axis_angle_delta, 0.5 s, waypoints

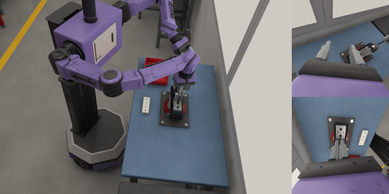R 575 -19 1067, 1 0 -100, -79 -61 -1, 4. L 531 204 1085, 80 -18 -58, -21 -98 0, 60. Base. Camera 761 -841 1980, -26 59 -76, 87 48 7

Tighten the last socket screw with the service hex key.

right position: -0.4 -0.1 -0.5; rotation: 0.00 0.01 -1.00 77.9; gripper: 0.0
left position: 0.1 0.0 0.0; rotation: 0.02 0.60 -0.80 0.4
base: 0.0 0.0 0.0
